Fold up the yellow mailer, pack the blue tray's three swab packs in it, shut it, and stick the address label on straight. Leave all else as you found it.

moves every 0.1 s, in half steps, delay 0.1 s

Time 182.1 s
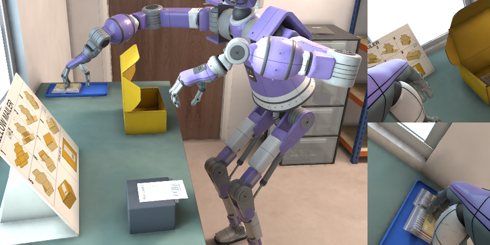C526 R391653660500600500400500493066t515506624i521587625m504587625r487588621e468593716 L505619540481597515598517512034t515478624i521429625m504428625r487428622e611586527

hold
R501498501
hold
hold
R500500500
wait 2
R500502500
hold
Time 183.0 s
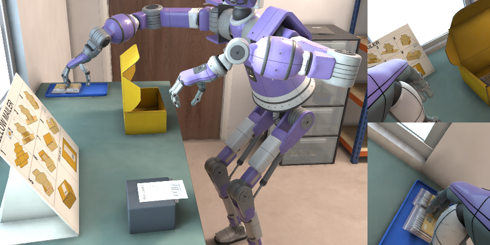C526 R392653661500600500400500493066t515506624i521587625m504587625r487588621e468593716 L505619540481597515598517512034t515478624i521429625m504428625r487428622e611586527

R500504500
R500504500
R503506500
R511506500
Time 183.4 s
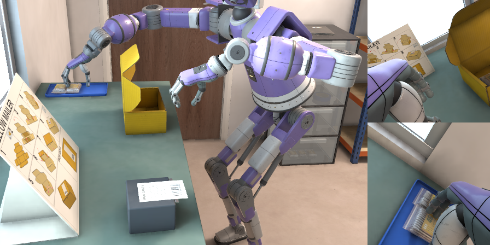C526 R392653661500600500400500493066t515506624i521587625m504587625r487588621e468593716 L505619540481597515598517512034t515478624i521429625m504428625r487428622e611586527

R518504501m500501500
R520504503
R520504503m499500500
R520504503
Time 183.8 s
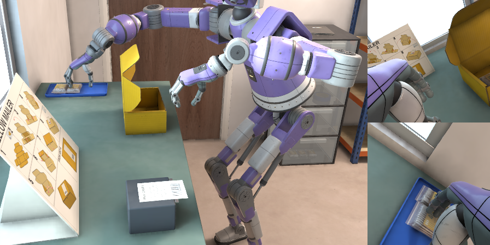C526 R395654661500600500400500493067t515506624i521587625m504589625r487588621e469593718 L505619540481597515598517512034t515478624i521429625m504428625r487428622e611586527

R520504503m500498501
R520504503m500498501
R517504503
hold
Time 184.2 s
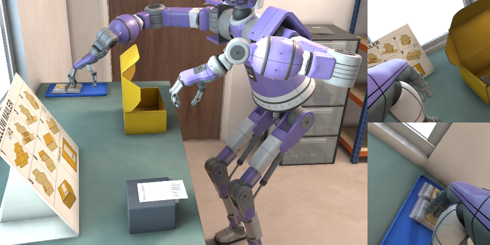C526 R399654661499600500400499493067t515506624i521587625m504589625r487588621e470593721 L505619540481597515598517512034t515478624i521429625m504428625r487428622e611586527

Rm500498500
hold
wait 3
R499486501500494500500
R497472500501486501500t500498500i500502500m501501501r500502500
